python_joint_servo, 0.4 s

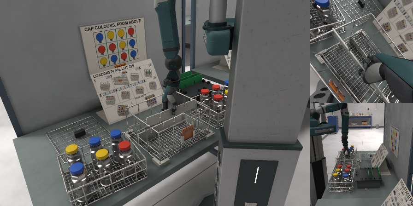R joints -82 69 118 -9 28, 72 314 908, -35 -46 -82, 47 67 -58, 0, tips 20 61 114, 23 71 97, 5 72 103. Torso joints 930. Base. Camera -835 268 1443, 87 14 -46, 13 -99 -6
arm.servo_j([-1.437, 1.206, 2.051, -0.153, 0.497])
arm.gripper.move(0.000)
arm.move_thumb(0.020, 0.061, 0.114)
arm.move_index(0.023, 0.071, 0.097)
arm.move_middle(0.005, 0.072, 0.103)
torso.move(0.930)
base.move(0.000, 0.000, 0.000)

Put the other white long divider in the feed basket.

arm.servo_j([-1.438, 1.373, 1.915, -0.188, 0.499])
arm.move_thumb(0.023, 0.072, 0.106)
arm.move_index(0.023, 0.070, 0.098)
arm.move_middle(0.005, 0.070, 0.104)
